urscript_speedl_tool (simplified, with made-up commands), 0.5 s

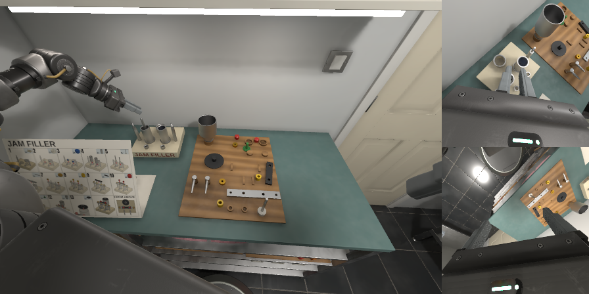R 249 157 55, -10 98 16, -83 -18 54, 110. L -355 412 614, 57 76 31, 48 0 -88, 17. Base. Head 21 46. Camera 645, 0 72 69, 100 0 0

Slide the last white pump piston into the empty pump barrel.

right: speedl(in_tool([0.000, 0.000, 0.000, 0.00, 0.00, 0.00]), a=5)
right: rq_move(0)
left: speedl(in_tool([0.104, 0.198, 0.034, -0.13, -0.01, 0.15]), a=5)
left: rq_move(216)
set_base([0.000, 0.000, 0.000])
set_head([0.00, 0.00])
